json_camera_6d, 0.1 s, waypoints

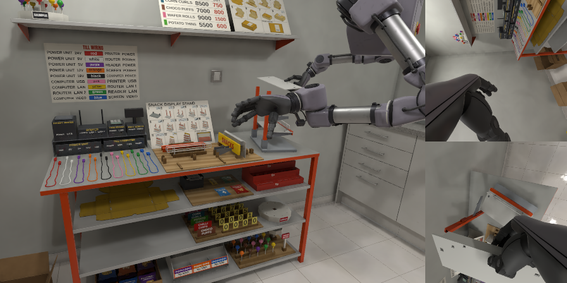R 447 -354 1690, -100 4 8, 7 89 45, 13, tips 15 32 123, 22 60 125, 5 60 124, -12 43 56, -28 40 51. L 116 -39 823, -58 67 -47, 81 38 -45, 96, tips 15 12 123, 26 -105 124, 5 -106 125, -16 -106 122, -40 -102 103. Base. Camera 555, 2 -96 -29
{"right": {"position": [0.447, -0.354, 1.690], "rotation": [0.050, -0.450, 0.892, 0.075, 0.892, 0.446], "gripper": 0.013, "thumb": [0.015, 0.032, 0.123], "index": [0.022, 0.060, 0.125], "middle": [0.005, 0.060, 0.124], "ring": [-0.012, 0.043, 0.056], "little": [-0.028, 0.040, 0.051]}, "left": {"position": [0.116, -0.039, 0.823], "rotation": [0.120, 0.641, 0.758, 0.809, 0.379, -0.449], "gripper": 0.096, "thumb": [0.015, 0.012, 0.123], "index": [0.026, -0.105, 0.124], "middle": [0.005, -0.106, 0.125], "ring": [-0.016, -0.106, 0.122], "little": [-0.040, -0.102, 0.103]}, "base": [0.000, 0.000, 0.000]}

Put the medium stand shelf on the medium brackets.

{"right": {"position": [0.495, -0.270, 1.741], "rotation": [0.289, -0.304, 0.908, 0.095, 0.953, 0.289], "gripper": 0.000, "thumb": [0.022, 0.073, 0.100], "index": [0.020, 0.037, 0.115], "middle": [0.005, 0.040, 0.115], "ring": [-0.012, 0.042, 0.056], "little": [-0.027, 0.039, 0.051]}, "left": {"position": [0.116, -0.040, 0.823], "rotation": [0.125, 0.636, 0.761, 0.809, 0.379, -0.450], "gripper": 0.096, "thumb": [0.015, 0.012, 0.123], "index": [0.026, -0.105, 0.124], "middle": [0.005, -0.106, 0.125], "ring": [-0.016, -0.106, 0.122], "little": [-0.040, -0.102, 0.103]}, "base": [0.000, 0.000, 0.000]}
